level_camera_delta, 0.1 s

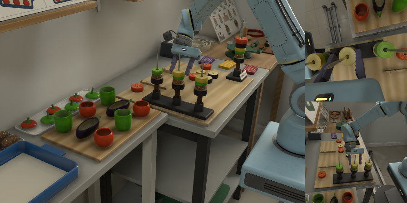R 86 473 1221, -32 79 -52, -85 0 53, 50. Camera 636, 1 45 90, 100 -2 0

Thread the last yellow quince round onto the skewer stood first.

R502500506500500500500
